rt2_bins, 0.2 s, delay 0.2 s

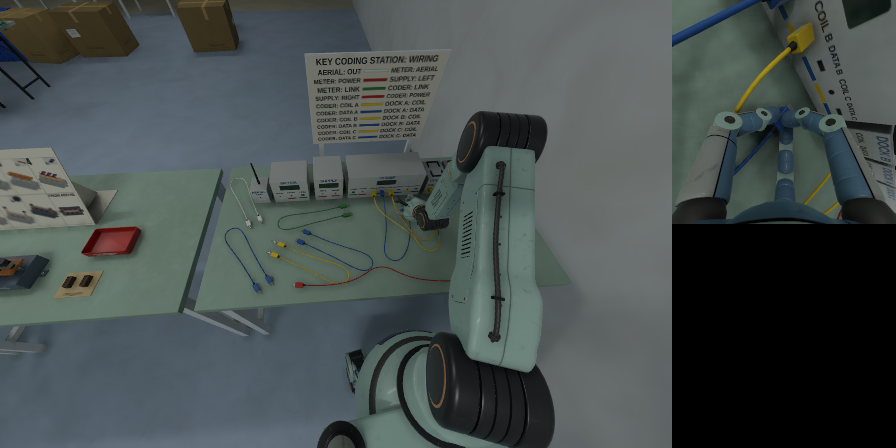R 563 -214 18, 73 -12 -67, 20 -91 37, 7, tips 0 -14 145, 4 3 141, -12 10 145. Base. Head -11 56. Camera 39 196 767, 54 -11 -83, -19 -98 0

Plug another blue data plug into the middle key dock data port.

0 124 124 143 128 128 128 255 128 129 127 126 126 127 130 127 126 128 128 128 128 128
